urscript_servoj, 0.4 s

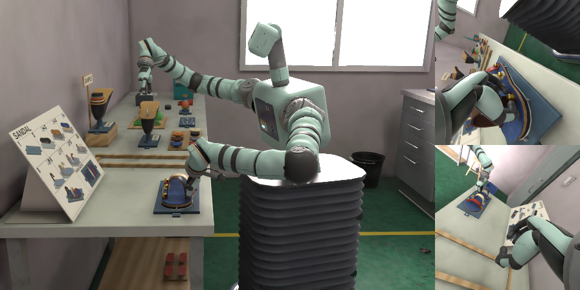R joints 77 74 -26 88 149 -113 15, 524 -274 279, -9 4 -99, 46 89 0, 12, tips 15 22 90, 15 57 92, 5 37 62. L joints 48 75 -41 119 117 -61 -51, 455 191 32, 34 -8 -94, 24 97 0, 10, tips 14 -23 90, 15 -55 91, 5 -37 56. Torso joints 165. Base. Camera 685 1435 548, -24 -93 -27, -97 25 1
servoj([1.3507, 1.2933, -0.4553, 1.5390, 2.5930, -1.9662, 0.2568]) # right
rq_move(218) # right
set_thumb([0.015, 0.022, 0.090]) # right
set_index([0.015, 0.057, 0.092]) # right
set_middle([0.005, 0.037, 0.062]) # right
servoj([0.8401, 1.3168, -0.7146, 2.0782, 2.0421, -1.0686, -0.8956]) # left
rq_move(223) # left
set_thumb([0.014, -0.023, 0.090]) # left
set_index([0.015, -0.055, 0.091]) # left
set_middle([0.005, -0.037, 0.056]) # left
set_torso([0.165])
set_base([0.000, 0.000, 0.0000])

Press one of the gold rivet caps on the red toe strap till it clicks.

servoj([1.3486, 1.2987, -0.4522, 1.5466, 2.5954, -1.9641, 0.2590]) # right
rq_move(217) # right
set_index([0.015, 0.057, 0.091]) # right
servoj([0.8813, 1.3964, -0.6738, 2.1413, 2.1275, -1.0965, -0.8371]) # left
set_thumb([0.014, -0.022, 0.090]) # left
set_index([0.014, -0.055, 0.091]) # left
set_middle([0.005, -0.037, 0.058]) # left
set_base([0.000, 0.000, 0.0002])
